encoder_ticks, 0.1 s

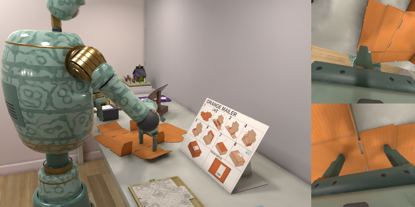R joints 42 24 -64 87 76 -104 87, 424 -127 815, 1 0 -100, -2 -100 0, 100. L joints 34 55 -56 107 94 -81 63, 372 237 866, -1 -33 -94, -1 -94 33, 0. Torso joints 406. Base. Camera -444 -1137 1456, 64 71 -30, 75 -67 3
2525,2325,1316,3040,2918,864,3042,100,2433,2679,1411,3266,3113,1127,2760,0,406,0,0,2048

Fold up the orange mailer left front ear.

2518,2320,1315,3026,2903,885,3025,100,2430,2643,1342,3377,2989,1001,2994,0,405,0,0,2048
